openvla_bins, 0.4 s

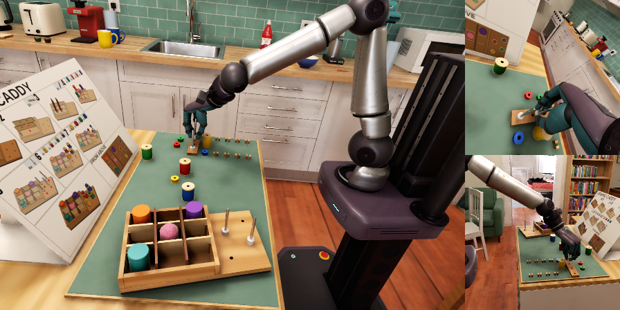R -120 -66 863, -11 84 53, -83 -38 42, 7, tips 15 33 124, 24 56 125, 6 55 125, -9 40 61, -21 39 55. Base. Camera 1310, 10 -85 -52

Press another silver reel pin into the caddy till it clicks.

128 128 127 128 128 128 0 128 129 128 128 127 128 128 128 128 128 128 127 128 129 126 128 128 128
